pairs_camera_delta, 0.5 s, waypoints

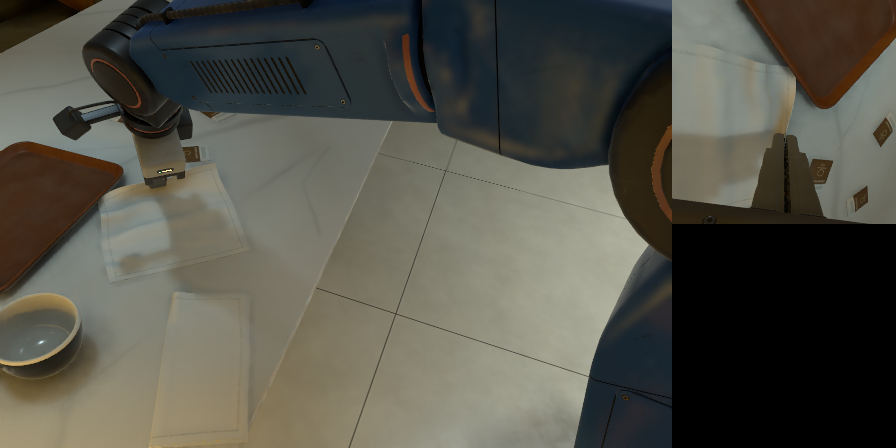R -257 -68 764, -27 35 90, -33 -91 25, 2. Camera 1270, 8 -74 -67

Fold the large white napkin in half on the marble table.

position x=+16 y=+9 z=-34 rotation rx=+6.7 ry=-1.6 rz=+2.6 grip=+3
